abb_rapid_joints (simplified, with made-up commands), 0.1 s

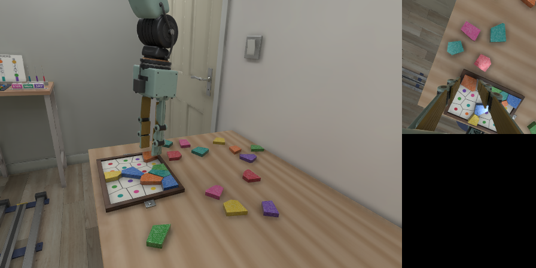R joints -29 45 108 2 32 11, 652 358 54, -8 -2 -100, 29 -96 0, 57. Torso joints 154. Camera 470 -277 356, 47 81 -37, 88 -48 7
MoveAbsJ [-29.4,45.0,107.9,2.1,31.9,11.0], v10, fine, tool0;
g_MoveTo 57.3;
Set_torso [153.7];

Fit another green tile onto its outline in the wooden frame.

MoveAbsJ [-28.4,44.3,106.3,1.9,33.2,13.1], v150, fine, tool0;
g_MoveTo 49.3;
